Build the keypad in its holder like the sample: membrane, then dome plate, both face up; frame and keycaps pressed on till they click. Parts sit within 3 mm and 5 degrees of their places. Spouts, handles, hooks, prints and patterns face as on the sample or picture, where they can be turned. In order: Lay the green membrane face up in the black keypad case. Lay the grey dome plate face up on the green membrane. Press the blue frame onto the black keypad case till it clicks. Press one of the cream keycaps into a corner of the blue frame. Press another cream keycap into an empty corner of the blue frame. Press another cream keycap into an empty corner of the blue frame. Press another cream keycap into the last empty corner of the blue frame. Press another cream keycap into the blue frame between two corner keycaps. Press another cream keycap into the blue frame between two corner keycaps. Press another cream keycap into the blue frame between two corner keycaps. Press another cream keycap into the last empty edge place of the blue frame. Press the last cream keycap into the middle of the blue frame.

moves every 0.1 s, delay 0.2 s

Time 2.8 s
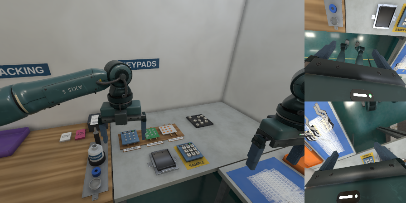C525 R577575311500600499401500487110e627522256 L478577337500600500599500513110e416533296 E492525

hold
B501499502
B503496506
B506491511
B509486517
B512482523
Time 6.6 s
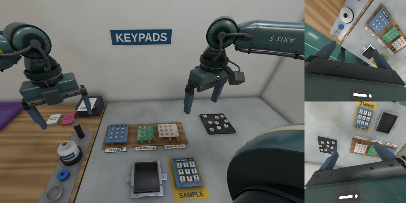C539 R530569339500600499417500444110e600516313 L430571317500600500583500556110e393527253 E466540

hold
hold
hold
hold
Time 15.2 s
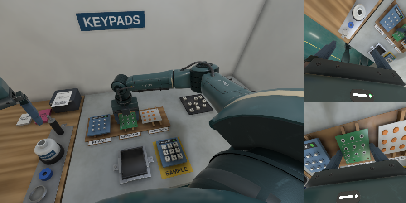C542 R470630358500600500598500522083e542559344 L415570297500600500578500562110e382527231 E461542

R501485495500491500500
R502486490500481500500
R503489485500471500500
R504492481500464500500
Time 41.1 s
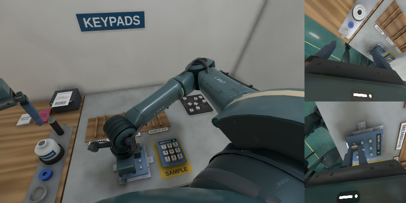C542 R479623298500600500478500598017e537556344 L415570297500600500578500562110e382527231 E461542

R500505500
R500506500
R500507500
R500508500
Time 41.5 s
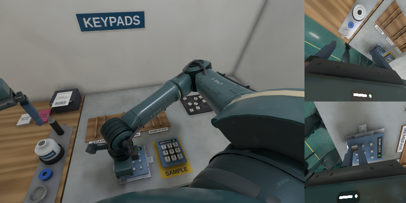C542 R478625298500600500478500598017e537557344 L415570297500600500578500562110e382527231 E461542

R500510500
R501513500
R501514500
R501514500500500499500
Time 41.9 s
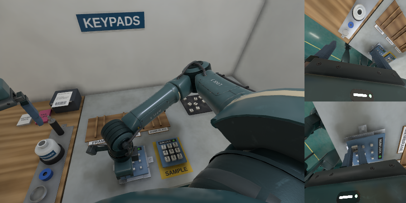C542 R478626298499600500478500597017e536558344 L415570297500600500578500562110e382527231 E461542

hold
hold
R501507501
R501502500499500499510
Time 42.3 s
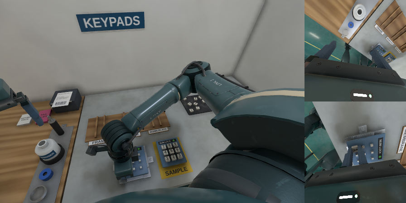C541 R478626298500600501478499597017e536558344 L415571297500600500578500562110e382527231 E461542

R501500500500500500506
R501500500500500500500
hold
R500499500
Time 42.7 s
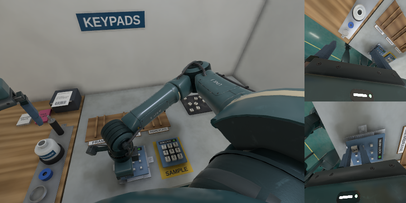C542 R478626298500600500477500597023e537558344 L415570297500600500578500562110e382527231 E461542

R500494500
R501489501
R506489508500503500500
R513492517500506500503
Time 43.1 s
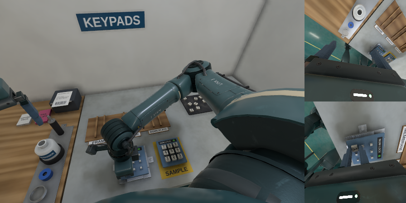C542 R478624298500600500478500597023e537557344 L415570297500600500578500562110e382527231 E461542

R524495530500510500500
R534496542500514500500e557485497
R540497549500517500500e564484491
R541498550500518500500e561483486
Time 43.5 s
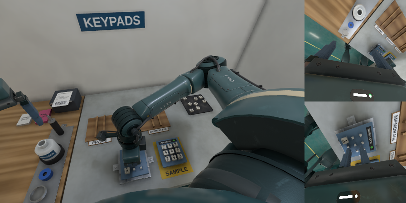C542 R486621307500600500488500599026e547554345 L415570297500600500578500562110e382527231 E461542

R541499550500518500500e555488481
R542500551500518500500e550490478
R541501551500517499500e542491479
R541500551500517499500e534492480
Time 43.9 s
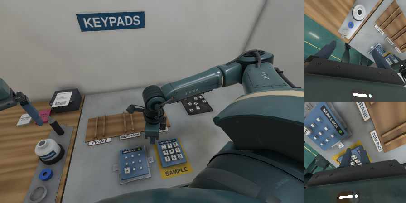C542 R503620329500600500515500599026e573548339 L415571297500600500578500562110e382527231 E461542

R540500550501517500500e527493482
R542500551501518500500e522493484
R542500551501518500500
R542500551500518499500
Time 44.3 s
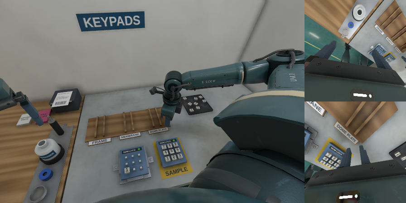C542 R522620353500600500542500591026e590543328 L415570297500600500578500562110e382527231 E461542

R540502549500517499500
R541503550500517500500
R540506549501517500500
R538511546501516500500
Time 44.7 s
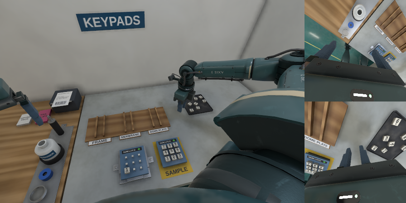C542 R540621374500600499564501577026e593543326 L415570297500600500578500562110e382527231 E461542

R528516535501512499500
R518517523501508499500
R508512511
R502505503500501500500
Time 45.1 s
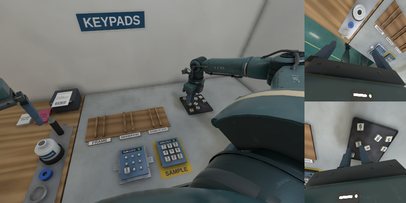C542 R552626389500600500577500564026e590544329 L415570297500600500578500562110e382527231 E461542

hold
hold
hold
hold
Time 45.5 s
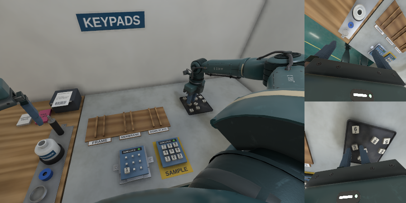C542 R553628391500600500578500562026e588546330 L415570297500600500578500562110e382527231 E461542

R500505500
R500509499
R500511499500499500500
R500509500500499500483
hold
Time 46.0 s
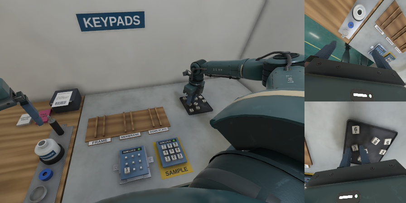C542 R553630390500600500578500563026e588546330 L415570297500600500578500562110e382527231 E461542

hold
hold
R500499500
R500493500
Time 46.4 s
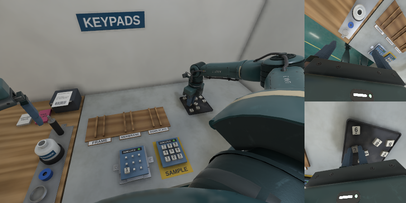C542 R553632390500600500578500563017e587547331 L415570297500600500578500562110e382527231 E461542

R499486499
R494481492500502500500
R487480482500503500500
R476482467500505500500
